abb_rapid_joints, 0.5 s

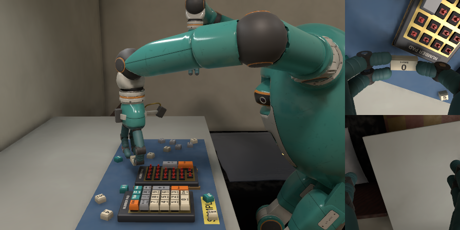R joints 125 69 -67 119 116 -98 -8, 392 -133 220, 0 0 -100, 0 100 0, 126, tips 0 -75 146, 12 74 147, -12 74 147. L joints 104 87 -84 98 -81 79 151, 514 370 50, 0 1 -100, -46 89 1, 30, tips 0 26 129, 12 -21 130, -12 -21 131. Torso joints 402. Camera 337 1071 349, 11 -96 -25, -99 -12 -1
T_ROB_R: MoveAbsJ [124.8,68.9,-67.2,119.1,116.0,-97.8,-8.5], vmax, fine, tool0;
T_ROB_R: g_MoveTo 126.1;
T_ROB_R: Set_thumb [0.0,-74.9,145.6];
T_ROB_R: Set_index [11.5,73.6,146.7];
T_ROB_R: Set_middle [-11.5,73.6,146.7];
T_ROB_L: MoveAbsJ [103.9,86.9,-84.3,97.8,-81.1,78.9,151.1], vmax, fine, tool0;
T_ROB_L: g_MoveTo 30.1;
T_ROB_L: Set_thumb [0.0,25.8,129.3];
T_ROB_L: Set_index [11.5,-21.4,130.4];
T_ROB_L: Set_middle [-11.5,-21.4,130.5];
Set_torso [402.2];

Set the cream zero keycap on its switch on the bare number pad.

T_ROB_L: MoveAbsJ [100.7,105.8,-82.0,119.3,-79.8,77.4,136.1], vmax, fine, tool0;
T_ROB_L: g_MoveTo 15.1;
T_ROB_L: Set_thumb [0.0,22.3,128.3];
T_ROB_L: Set_index [11.5,-17.4,129.4];
T_ROB_L: Set_middle [-11.5,-17.4,129.5];
